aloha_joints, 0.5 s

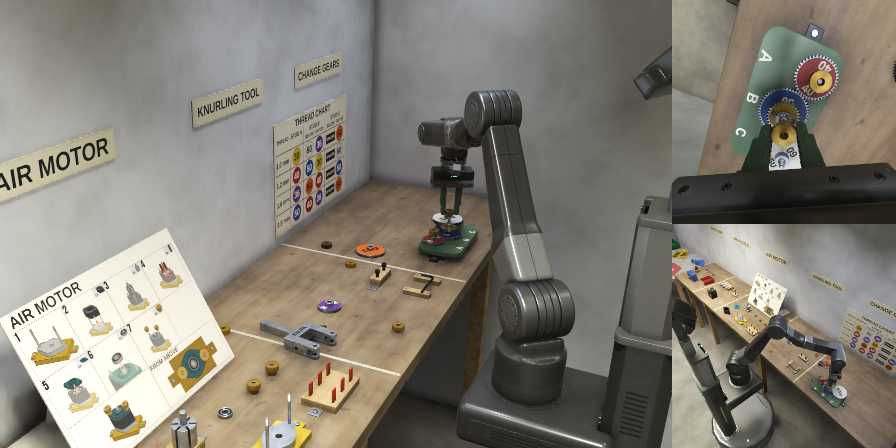R joints 49 45 58 0 77 -168, 411 -503 106, 0 0 -100, 88 48 0, 26. Torso joints 392. Base. Camera -173 1366 836, 42 -83 -37, -89 -45 1
[0.854, 0.786, 1.015, 0.000, 1.342, -2.929, 0.24, 0.392, 0.000, 0.000, 0.000]

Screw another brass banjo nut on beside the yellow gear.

[0.852, 0.784, 1.027, 0.000, 1.332, -2.928, 0.00, 0.392, 0.000, 0.000, 0.000]
